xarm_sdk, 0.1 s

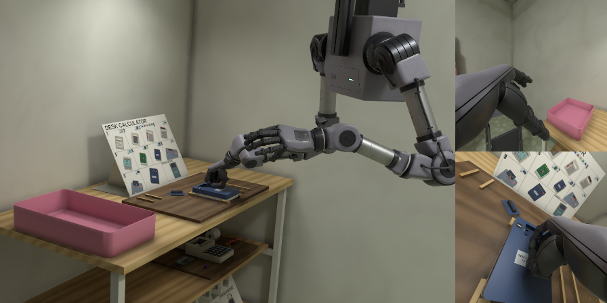R 378 -374 822, 1 0 -100, 57 -82 1, 0, tips 16 41 104, 21 53 105, 5 43 68, -11 40 61, -27 38 55. L 437 250 1125, 61 -53 -59, -79 -34 -52, 96, tips 15 12 123, 26 -105 124, 5 -106 125, -16 -106 122, -40 -102 103. Base. Camera 955 1629 1433, -29 -93 -21, -96 28 7
right.set_servo_cartesian([377.5, -374.4, 822.0, 179.6, -0.6, 35.0])
right.set_gripper_position(0)
right.move_thumb(15.9, 40.9, 103.6)
right.move_index(21.5, 52.6, 104.9)
right.move_middle(5.0, 43.3, 68.1)
right.move_ring(-11.4, 40.1, 60.6)
right.move_little(-27.3, 38.3, 54.9)
left.set_servo_cartesian([437.1, 249.9, 1124.8, -138.7, -38.4, -95.6])
left.set_gripper_position(850)
left.move_thumb(15.0, 12.0, 123.1)
left.move_index(25.9, -105.4, 124.4)
left.move_middle(5.0, -106.2, 125.3)
left.move_ring(-16.1, -106.3, 121.7)
left.move_little(-39.7, -102.0, 103.2)
base.move(0.0, 0.0, 0.0)

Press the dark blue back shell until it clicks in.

right.set_servo_cartesian([370.2, -387.3, 835.7, 180.2, -0.1, 39.3])
right.set_gripper_position(64)
right.move_thumb(15.4, 29.9, 108.3)
right.move_index(22.5, 62.8, 109.6)
right.move_middle(5.0, 43.4, 73.8)
right.move_ring(-11.4, 40.2, 66.0)
right.move_little(-27.2, 37.6, 59.6)
left.set_servo_cartesian([436.2, 250.4, 1125.0, -138.7, -38.3, -95.5])
base.move(-0.1, 0.1, 0.0)
